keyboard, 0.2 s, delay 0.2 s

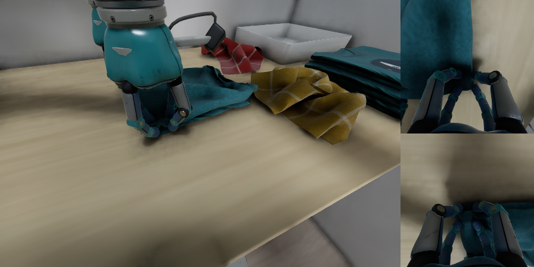R -143 145 305, 0 100 0, 92 0 -39, 29, tips 0 -20 123, 23 0 123, 0 23 123, -22 0 124. L -62 148 176, 0 100 1, 92 0 -38, 28, tips 0 19 123, 21 0 123, 0 -22 123, -20 0 123. Base. Head -8 45. Camera 968, 0 71 71, 100 0 0

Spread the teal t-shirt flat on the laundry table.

R> d1 s1 x15 thumb 0 3 0 index -2 0 0 middle 0 -3 0 ring 1 0 1 L> a1 w1 x14 thumb 0 -3 0 index -2 0 0 middle 0 2 0 ring 3 0 0
